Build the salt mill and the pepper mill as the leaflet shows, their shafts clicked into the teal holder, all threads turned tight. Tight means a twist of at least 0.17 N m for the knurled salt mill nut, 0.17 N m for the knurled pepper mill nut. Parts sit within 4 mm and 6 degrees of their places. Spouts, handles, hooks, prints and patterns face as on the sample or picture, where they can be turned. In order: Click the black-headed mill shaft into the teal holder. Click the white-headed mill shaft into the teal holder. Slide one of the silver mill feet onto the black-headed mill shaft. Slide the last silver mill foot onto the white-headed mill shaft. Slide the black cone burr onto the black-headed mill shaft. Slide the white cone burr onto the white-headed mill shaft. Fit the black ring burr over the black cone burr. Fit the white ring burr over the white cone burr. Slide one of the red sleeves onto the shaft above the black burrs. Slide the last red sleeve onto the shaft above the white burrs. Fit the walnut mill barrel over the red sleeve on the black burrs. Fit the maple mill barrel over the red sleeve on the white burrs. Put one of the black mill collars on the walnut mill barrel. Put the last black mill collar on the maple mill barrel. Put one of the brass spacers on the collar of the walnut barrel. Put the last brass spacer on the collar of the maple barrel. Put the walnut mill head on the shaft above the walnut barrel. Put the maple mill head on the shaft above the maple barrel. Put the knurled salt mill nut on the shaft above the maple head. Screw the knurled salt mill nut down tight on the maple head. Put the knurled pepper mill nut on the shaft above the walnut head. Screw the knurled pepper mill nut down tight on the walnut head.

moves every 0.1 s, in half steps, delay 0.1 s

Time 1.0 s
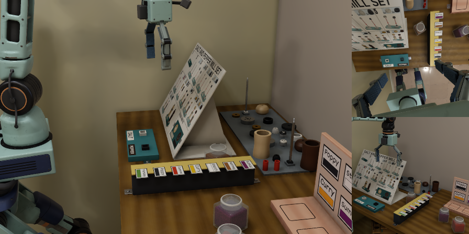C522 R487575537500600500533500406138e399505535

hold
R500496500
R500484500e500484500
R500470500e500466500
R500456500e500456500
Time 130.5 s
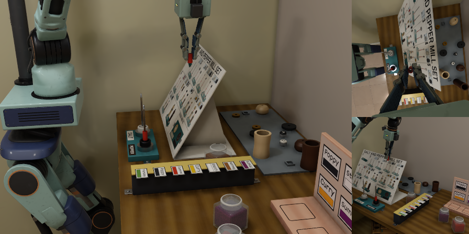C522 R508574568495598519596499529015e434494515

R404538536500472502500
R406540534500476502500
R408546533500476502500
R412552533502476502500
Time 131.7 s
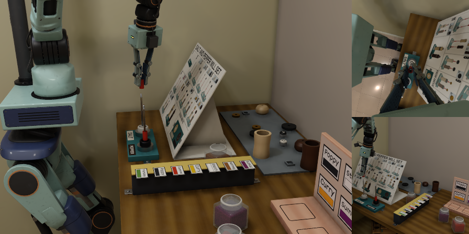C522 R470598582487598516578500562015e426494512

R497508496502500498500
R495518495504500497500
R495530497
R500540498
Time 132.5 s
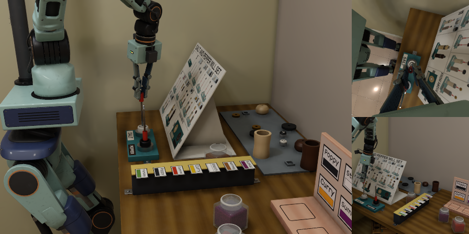C522 R470611582487598517578499562015e432495512

R504584497
R502564498
R502540498
R502524500
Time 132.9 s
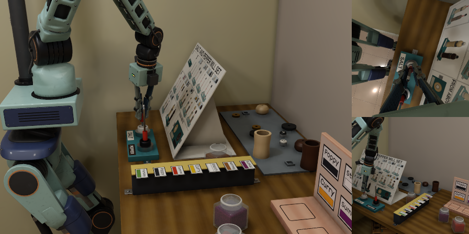C522 R470631581487598518578499562015e447500516

R502510500500500498500
hold
hold
R502502498500500500513
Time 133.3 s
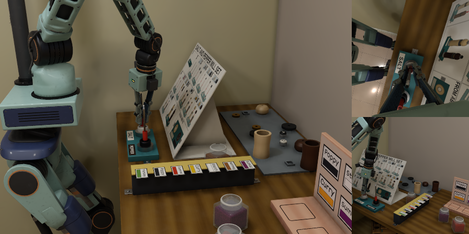C522 R470632581488598518578498562015e448501516

hold
hold
R500498502
R500494502
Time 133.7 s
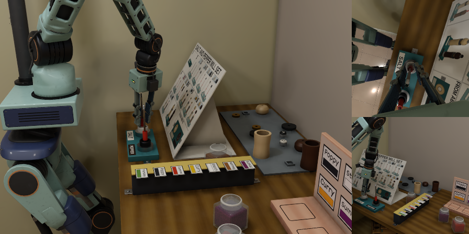C522 R470633581488598518578498562028e448501516

R500474500
R498446500
R498418500
R498402500500502502539
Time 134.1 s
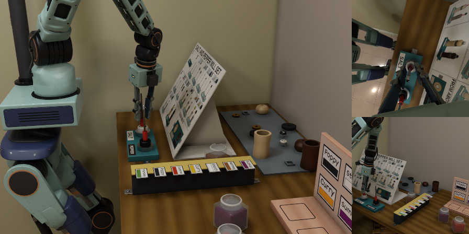C522 R470627581489598518578498562028e443498515

R502394500500506502500
R510392497503510504500
R536404487505518503500
R565420474507526505500
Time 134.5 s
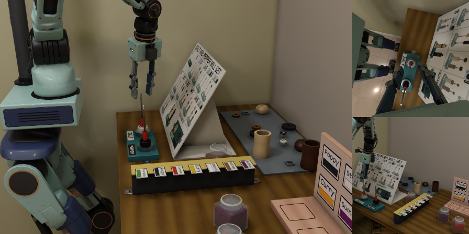C522 R471604581489598518581498559053e426493513

R582432468507530505500
R590438465507534505500
R594442464507536503500
R594446464507536503500
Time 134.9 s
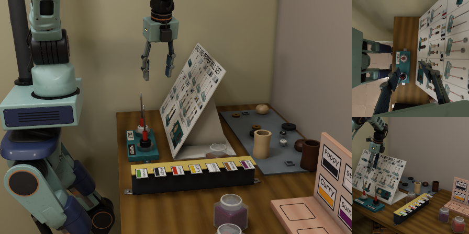C522 R487589574491596525592498540067e424494511

R592448465508536501500
R592452465508538501500
R594454464508538499500
R594458466506538499500
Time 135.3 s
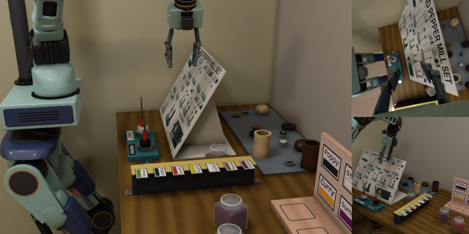C522 R507577566497595532599499513067e430495511

R592462467508538499500e535514501
R592466467508538497500e536518499
R596474464508540497500
R596482466508540497500
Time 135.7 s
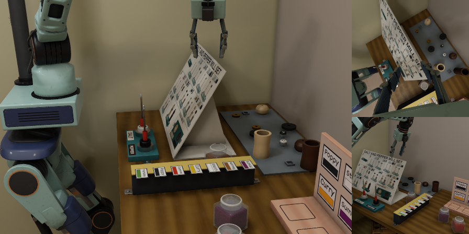C522 R527569559506593537599499485067e438499511

R596500466507538495500
R594518464507538495500
R590536463507538495500
R585548461507540493500
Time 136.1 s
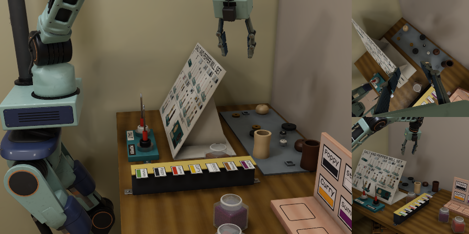C522 R548569551518590539591500458067e448504512

R583556460505540493500
R577560459505538493500
R577568459505538491500
R577574457505538491500e529540492
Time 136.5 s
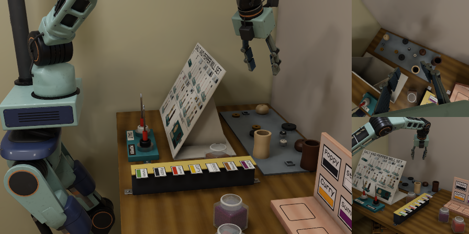C522 R566580542532588536575500434067e456511511

R575576459505538491500e533542493
R573578459505536491500
R571580458503536492500
R569582460503534492500
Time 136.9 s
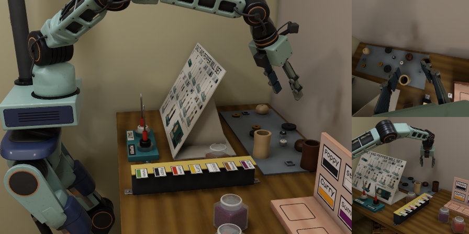C522 R584599532547584528551500414067e466523511

R564584465501532492500
R554586470501528492500
R534580481501520494500
R515566490499512496500
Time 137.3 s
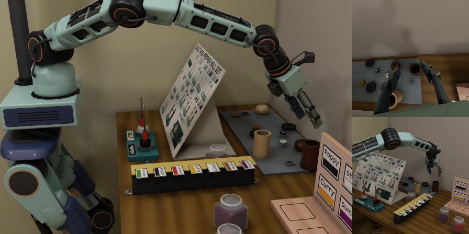C522 R595615526554582519533500406067e473531513

R502538498500506498500
hold
hold
hold
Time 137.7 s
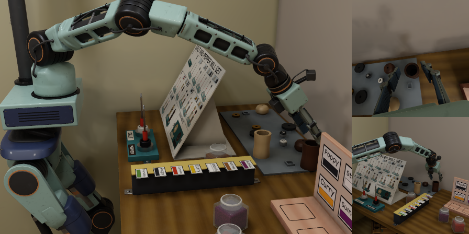C522 R597624524557581516528500404067e475535514

R500524500
R500546500
R502552500
R502538500
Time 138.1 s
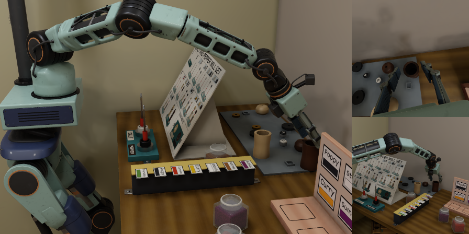C522 R597630524557581516528500404067e476539514

R500520500
R498508500
hold
R500500500500502500479
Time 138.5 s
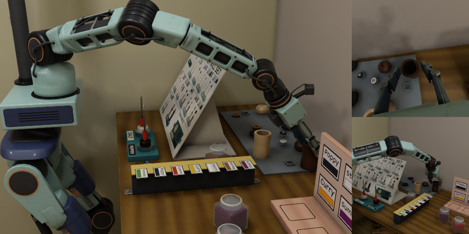C522 R597634524557581516528500404067e477541514

hold
hold
hold
hold
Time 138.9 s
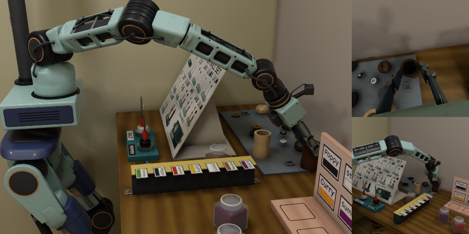C522 R597634524557581516527500404051e477541514

hold
R500500500500498500494
hold
hold
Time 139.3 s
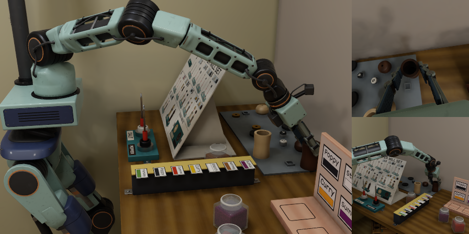C522 R597634524557581516528500404051e477541514

hold
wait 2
R500474500
R498446500
R488418504500496500500
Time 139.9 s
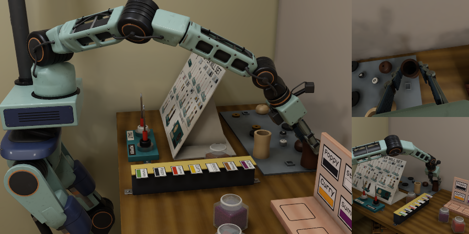C522 R597631524557581516528500404051e476540514

R475406508500490500500e466446487
R459404512500486500500e455440480
R448406516500484500500e449438479
R442408520500482502500e445440482
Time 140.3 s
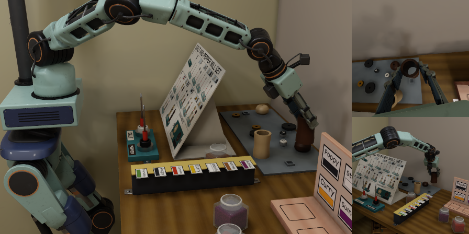C522 R589608527556580521536499407051e466524511

R438410521500480502500e443446480
R436412521500480502500e441452482
R434412520500480502500e441456484
R434414522502478502500e444460488
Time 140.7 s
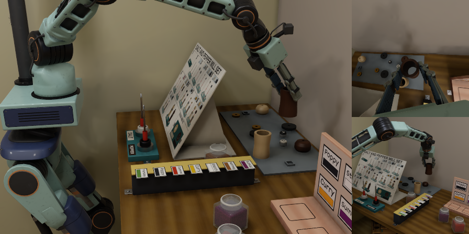C522 R577591530552581527547499412051e457515508

R434414522502476500500e444462490
R432418522502476500500e446468492
R428418522500476502500e445468494
R422426521500478502500
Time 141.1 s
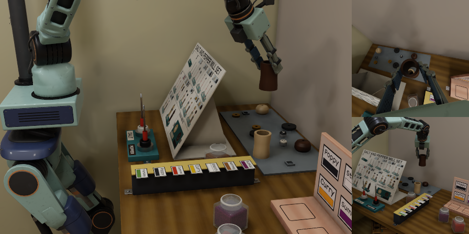C522 R563573535548581535561499420051e444506506

R414434522500476502500
R404446522502476502500
R400460522502476502500
R396476521502476502500
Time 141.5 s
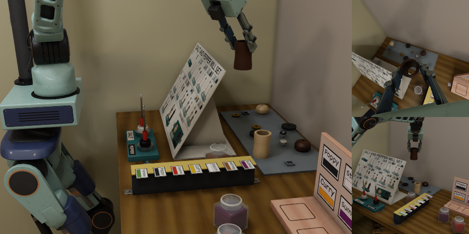C522 R544560540541581542573499431051e430499506

R394492521500476502500e425494486
R392506520500476502500
R391518518502476502500
R393530515502476502500
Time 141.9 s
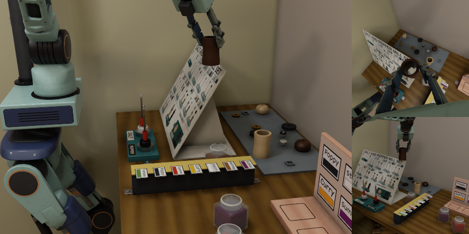C522 R518559545533581549584498446051e408496504

R395540515502476502500
R397546515500478502500
R401546512500478502500
R401550512500480502500
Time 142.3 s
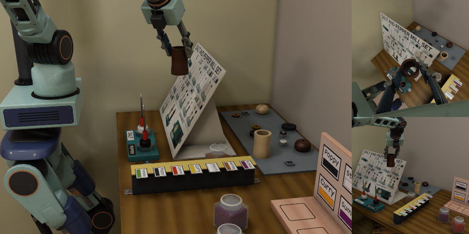C522 R496568548524581553592498460051e393500500

R403552512502480502500
R407558513502482502500
R421562511500484502500
R449560507500488502500
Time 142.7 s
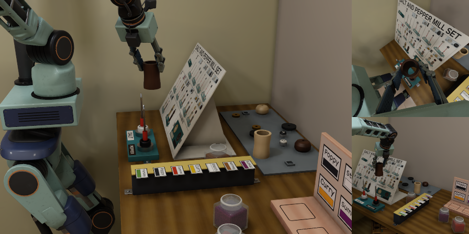C522 R477581551517581556596499472051e380508496

R476554501498492502500
R494532499
hold
R500500500500500500500
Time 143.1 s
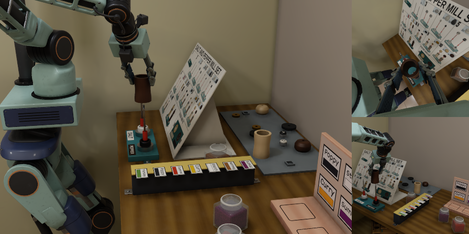C522 R474588551514581557597500476051e380510494

hold
R502502500
R501522496
R503546492502500498500
